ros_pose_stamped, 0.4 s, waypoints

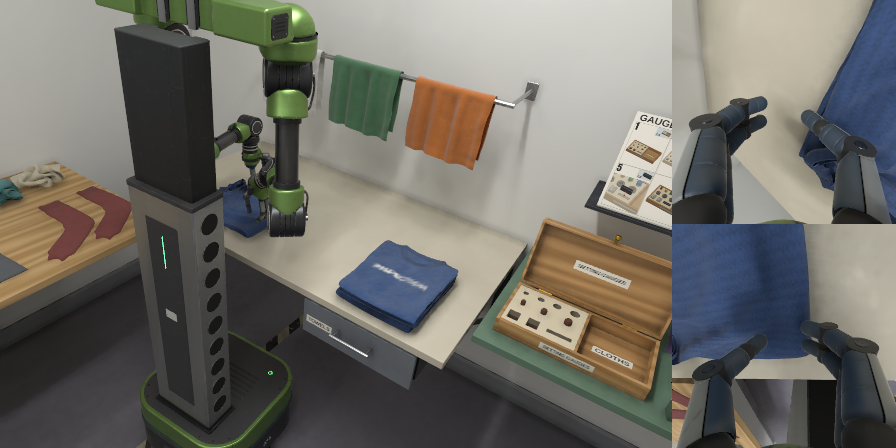R 271 42 872, 1 17 -99, -15 -97 -17, 37, tips 0 -27 146, 12 26 146, -12 27 147. L 512 197 893, 58 1 -81, -81 -13 -58, 37, tips 0 28 145, 12 -26 146, -12 -27 147. Base. Camera -963 -978 1854, 74 41 -53, 53 -85 8
right_pose: {position: {x: 0.2711, y: 0.0423, z: 0.8719}, orientation: {x: -0.994, y: 0.074, z: 0.002, w: 0.085}}
right_gripper: {position: 0.0366}
right_thumb: {thumb_x: 0.0000, thumb_y: -0.0271, thumb_z: 0.1455}
right_index: {index_x: 0.0115, index_y: 0.0263, index_z: 0.1463}
right_middle: {middle_x: -0.0115, middle_y: 0.0270, middle_z: 0.1470}
left_pose: {position: {x: 0.5119, y: 0.1967, z: 0.8932}, orientation: {x: -0.717, y: 0.627, z: -0.226, w: 0.205}}
left_gripper: {position: 0.0371}
left_thumb: {thumb_x: 0.0000, thumb_y: 0.0278, thumb_z: 0.1452}
left_index: {index_x: 0.0115, index_y: -0.0264, index_z: 0.1464}
left_middle: {middle_x: -0.0115, middle_y: -0.0265, middle_z: 0.1470}
base: {forward: 0.0000, left: 0.0000, turn_left: 0.000}

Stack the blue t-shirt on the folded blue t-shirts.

right_pose: {position: {x: 0.2463, y: 0.0262, z: 0.8701}, orientation: {x: -0.992, y: 0.074, z: 0.002, w: 0.100}}
right_gripper: {position: 0.0370}
right_thumb: {thumb_x: 0.0000, thumb_y: -0.0273, thumb_z: 0.1456}
right_index: {index_x: 0.0115, index_y: 0.0264, index_z: 0.1462}
right_middle: {middle_x: -0.0115, middle_y: 0.0269, middle_z: 0.1471}
left_pose: {position: {x: 0.5231, y: 0.1485, z: 0.8829}, orientation: {x: -0.528, y: 0.796, z: -0.207, w: 0.211}}
left_thumb: {thumb_x: 0.0000, thumb_y: 0.0279, thumb_z: 0.1450}
left_index: {index_x: 0.0115, index_y: -0.0265, index_z: 0.1463}
left_middle: {middle_x: -0.0115, middle_y: -0.0267, middle_z: 0.1471}
base: {forward: 0.0001, left: 0.0000, turn_left: 0.000}
